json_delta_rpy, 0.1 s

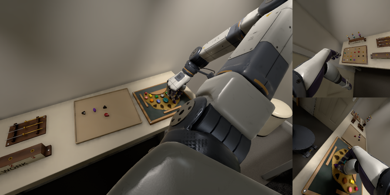R 221 -565 53, 0 0 -100, 57 82 0, 0, tips 15 40 124, 16 54 126, 6 43 74, -10 40 66, -21 39 59. L 569 262 377, 0 0 -100, -100 0 0, 96, tips 15 12 123, 21 -106 124, 4 -106 125, -13 -107 122, -28 -104 102. Head -59 46. Camera 91 -69 567, 36 -60 -72, -86 -51 0

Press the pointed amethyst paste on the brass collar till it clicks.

{"right": {"thumb": {"thumb_x": 1.0, "thumb_y": 1.0, "thumb_z": -0.9}, "index": {"index_x": 1.2, "index_y": -1.8, "index_z": -0.7}}}
